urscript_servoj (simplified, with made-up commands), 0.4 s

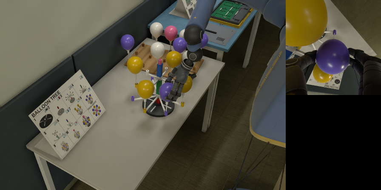R joints 93 41 -114 135 -60 -38 57, 600 -106 996, 41 19 -89, -48 88 -3, 84, tips 0 -56 176, 15 51 178, -15 51 178. Torso joints 841. Base. Camera 217 1142 2138, 29 -69 -67, -92 -39 -1
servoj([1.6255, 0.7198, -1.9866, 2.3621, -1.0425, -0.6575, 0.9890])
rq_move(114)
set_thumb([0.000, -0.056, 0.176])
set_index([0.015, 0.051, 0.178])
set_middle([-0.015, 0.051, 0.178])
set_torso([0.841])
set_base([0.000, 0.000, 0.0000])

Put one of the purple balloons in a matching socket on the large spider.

servoj([1.6296, 0.7198, -1.9849, 2.3646, -1.0470, -0.6520, 0.9936])
rq_move(107)
set_thumb([0.000, -0.058, 0.176])
set_index([0.015, 0.053, 0.178])
set_middle([-0.015, 0.053, 0.178])
